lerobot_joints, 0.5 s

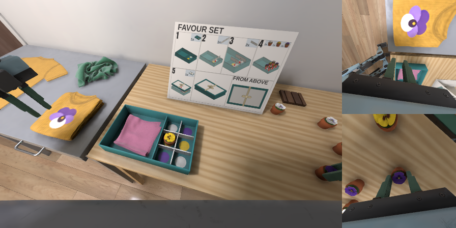R joints 107 108 -83 132 88 -80 -4, 297 -477 40, 1 0 -100, -49 87 0, 40. L joints 121 73 -70 113 107 -104 -71, 428 357 171, -7 -15 -99, 90 -43 0, 20. Torso joints 321. Base. Head 0 53. Camera 215 0 433, 60 0 -80, 0 -100 0
{"right_j1.pos": 106.6, "right_j2.pos": 108.1, "right_j3.pos": -82.6, "right_j4.pos": 132.3, "right_j5.pos": 88.3, "right_j6.pos": -80.2, "right_j7.pos": -4.5, "right_grip.pos": 36, "left_j1.pos": 121.5, "left_j2.pos": 72.6, "left_j3.pos": -70.2, "left_j4.pos": 113.3, "left_j5.pos": 106.9, "left_j6.pos": -104.1, "left_j7.pos": -71.1, "left_grip.pos": 18, "t1.pos": 321.3, "forward.pos": 0.0, "left.pos": 0.0, "turn_left.pos": 0.0, "pan.pos": 0.0, "tilt.pos": 53.2}

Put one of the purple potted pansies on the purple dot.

{"right_j1.pos": 108.3, "right_j2.pos": 108.7, "right_j3.pos": -76.3, "right_j4.pos": 132.6, "right_j5.pos": 93.4, "right_j6.pos": -86.4, "right_j7.pos": -4.8, "right_grip.pos": 27, "left_j1.pos": 121.5, "left_j2.pos": 72.6, "left_j3.pos": -70.2, "left_j4.pos": 113.3, "left_j5.pos": 106.9, "left_j6.pos": -104.1, "left_j7.pos": -71.2, "left_grip.pos": 18, "t1.pos": 321.3, "forward.pos": 0.0, "left.pos": 0.0, "turn_left.pos": 0.0, "pan.pos": 0.0, "tilt.pos": 53.2}
